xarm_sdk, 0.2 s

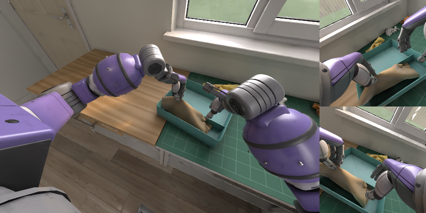R 495 -3 143, -1 21 -98, 99 -10 -3, 43, tips 15 17 125, 21 75 126, 4 76 126, -13 76 121. L 519 136 127, -9 -19 -98, -97 24 5, 0, tips 16 -40 124, 21 -53 125, 4 -49 125, -13 -47 122. Base. Head 28 50. Camera 155 36 508, 57 30 -77, 47 -88 0
right.set_servo_cartesian([494.9, -3.1, 142.6, -178.0, -12.0, 83.6])
right.set_gripper_position(383)
right.move_thumb(15.0, 17.4, 124.9)
right.move_index(20.8, 75.3, 125.5)
right.move_middle(4.1, 76.0, 125.7)
right.move_ring(-12.8, 76.5, 121.4)
left.set_servo_cartesian([519.4, 136.4, 127.2, 177.4, -12.1, -103.3])
left.set_gripper_position(0)
left.move_thumb(15.7, -40.0, 124.0)
left.move_index(20.8, -52.7, 125.1)
left.move_middle(3.9, -49.4, 125.2)
left.move_ring(-12.5, -46.7, 121.6)
base.move(0.0, 0.0, 0.0)
head.move(28.0, 50.0)

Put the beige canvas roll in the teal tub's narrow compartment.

right.set_servo_cartesian([494.6, -6.7, 142.6, -178.0, -11.9, 83.6])
right.set_gripper_position(381)
right.move_thumb(14.8, 17.7, 124.8)
right.move_index(20.8, 75.5, 125.5)
right.move_middle(4.2, 75.8, 125.6)
right.move_ring(-13.0, 76.7, 121.4)
left.set_servo_cartesian([518.5, 133.7, 121.2, 177.1, -12.2, -103.3])
left.move_thumb(16.8, -55.1, 118.1)
left.move_index(19.9, -44.2, 121.9)
left.move_middle(4.1, -44.5, 122.2)
left.move_ring(-12.5, -46.6, 121.6)
base.move(0.0, 0.1, 0.0)
head.move(27.8, 50.0)
